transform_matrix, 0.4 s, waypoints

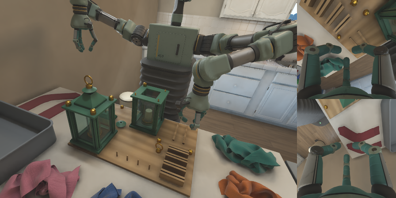R 370 -371 361, 0 0 -100, 55 -83 0, 34, tips 0 -25 146, 22 13 146, -22 13 146. L 450 215 157, 0 0 -100, -20 -98 0, 29, tips 0 23 132, 20 -11 133, -20 -11 133. Base. Camera 963 186 530, -83 -27 -50, -36 93 9
right matrix: 0.834 0.552 -0.001 0.370 0.552 -0.834 -0.001 -0.371 -0.002 0.000 -1.000 0.361; gripper: 0.034; thumb: 0.000 -0.025 0.146; index: 0.022 0.013 0.146; middle: -0.022 0.013 0.146
left matrix: 0.979 -0.204 -0.005 0.450 -0.204 -0.979 0.000 0.215 -0.005 0.001 -1.000 0.157; gripper: 0.029; thumb: 0.000 0.023 0.132; index: 0.020 -0.011 0.133; middle: -0.020 -0.011 0.133
base: 0.000 0.000 0.000

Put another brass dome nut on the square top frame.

right matrix: 0.834 0.552 -0.001 0.370 0.552 -0.834 -0.002 -0.371 -0.002 0.001 -1.000 0.361; gripper: 0.035
left matrix: 0.997 -0.073 0.002 0.469 -0.073 -0.997 0.002 0.248 0.001 -0.003 -1.000 0.046; gripper: 0.030; middle: -0.019 -0.011 0.133
